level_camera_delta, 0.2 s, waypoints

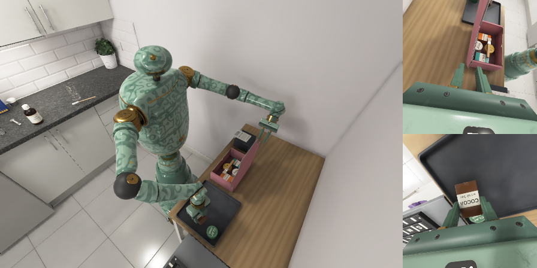R -15 942 340, 6 99 -15, 75 5 66, 45. L 357 815 746, -43 71 -55, -80 -1 60, 26. Base. Camera 1003, -1 71 70, 100 1 0

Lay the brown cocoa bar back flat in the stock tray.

R507512495525496521494 L500500500500499500500 B500500500
